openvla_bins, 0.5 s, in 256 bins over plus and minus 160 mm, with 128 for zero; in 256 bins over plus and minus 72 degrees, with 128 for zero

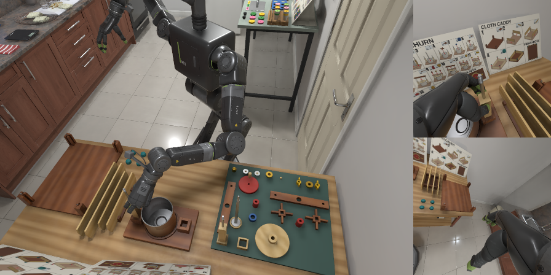R -447 -447 1240, 4 67 74, -74 52 -42, 96, tips 15 -12 123, 21 106 124, 4 106 125, -13 107 122, -28 104 102. L -287 246 969, -44 51 74, 22 -73 64, 20, tips 15 -28 124, 23 -63 125, 7 -63 125, -10 -42 56, -22 -42 51. Base. Camera 1042, -4 -67 -74

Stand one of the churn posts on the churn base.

128 128 128 128 128 128 255 128 128 128 128 128 128 128 128 128 128 128 128 128 128 128 128 135 136 128 128 128 14 128 128 128 128 128 128 128 128 128 128 128 128 128 128 128 128 128 128
